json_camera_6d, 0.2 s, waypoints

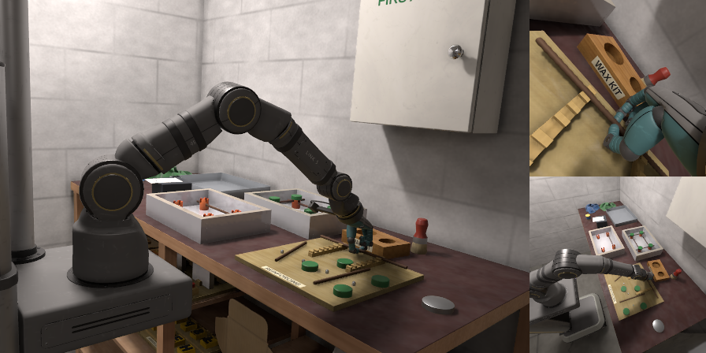R 237 192 1129, 3 99 15, 78 -11 61, 0, tips 15 29 90, 16 45 92, 5 36 57. Camera 1199, 6 -98 -17
{"arm": {"position": [0.237, 0.192, 1.129], "rotation": [-0.621, -0.098, 0.778, 0.783, -0.112, 0.612], "gripper": 0.000, "thumb": [0.015, 0.029, 0.090], "index": [0.016, 0.045, 0.092], "middle": [0.005, 0.036, 0.057]}}

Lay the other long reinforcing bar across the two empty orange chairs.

{"arm": {"position": [0.237, 0.191, 1.129], "rotation": [-0.621, -0.098, 0.777, 0.783, -0.112, 0.612], "gripper": 0.000, "thumb": [0.016, 0.033, 0.089], "index": [0.016, 0.042, 0.090], "middle": [0.005, 0.036, 0.055]}}
